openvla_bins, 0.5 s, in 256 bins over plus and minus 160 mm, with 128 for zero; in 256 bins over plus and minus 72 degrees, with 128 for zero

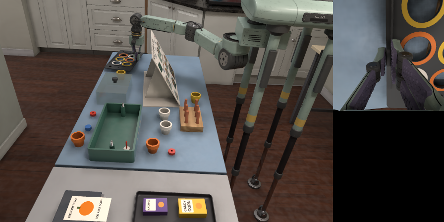R -197 -357 1713, -5 83 55, -98 -14 12, 7. Base. Camera 710, 5 -83 -55

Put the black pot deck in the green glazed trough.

123 116 96 128 134 132 0 128 128 128
